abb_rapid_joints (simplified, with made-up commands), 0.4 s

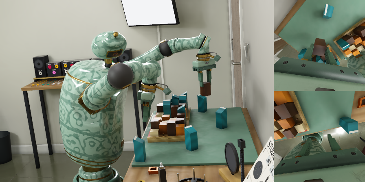R joints 145 48 -109 138 -83 97 52, 327 -174 155, -18 1 -98, -1 -100 -1, 54. L joints 132 29 -101 80 151 -118 38, 584 163 214, 1 0 -100, -79 -61 -1, 37. Torso joints 186. Base. Camera 608 -1713 638, -19 95 -23, 98 17 -10
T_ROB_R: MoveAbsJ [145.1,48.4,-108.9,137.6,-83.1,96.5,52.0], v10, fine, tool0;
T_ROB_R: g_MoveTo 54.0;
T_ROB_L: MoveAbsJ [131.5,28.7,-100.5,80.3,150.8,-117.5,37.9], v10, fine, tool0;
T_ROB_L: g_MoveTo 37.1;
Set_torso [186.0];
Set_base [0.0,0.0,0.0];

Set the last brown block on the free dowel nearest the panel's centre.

T_ROB_R: MoveAbsJ [150.0,68.2,-118.5,137.0,-93.3,116.9,27.2], v300, fine, tool0;
T_ROB_L: MoveAbsJ [135.5,26.5,-96.9,95.5,155.3,-115.2,40.7], v300, fine, tool0;
T_ROB_L: g_MoveTo 0.0;
Set_base [0.0,-0.1,0.0];
